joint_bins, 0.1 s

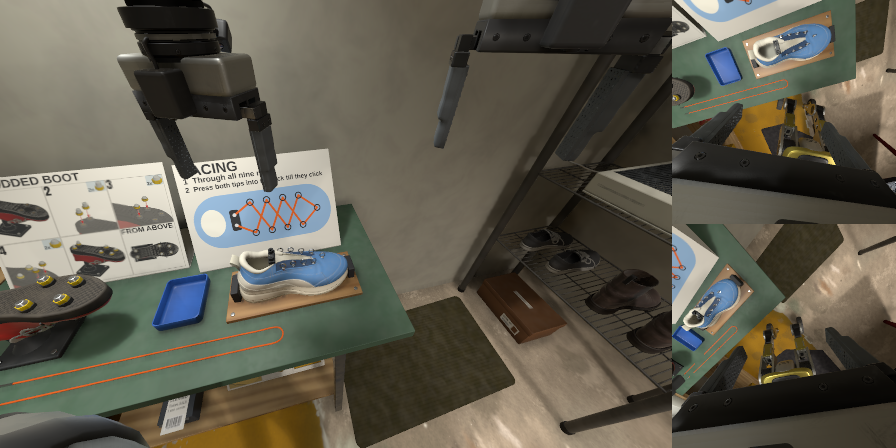R joints 136 24 -104 88 -49 98 -118, 396 -81 449, 0 0 -100, 0 -100 0, 110. L joints -18 133 44 115 134 -87 48, 335 226 398, 0 0 -100, 0 -100 0, 110. Torso joints 455. Base. Head 15 41. Camera 122 23 537, 73 20 -65, 27 -96 0

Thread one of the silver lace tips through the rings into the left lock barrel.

128 128 128 128 128 128 128 255 128 128 128 128 128 128 128 255 128 130 128 132 128 128
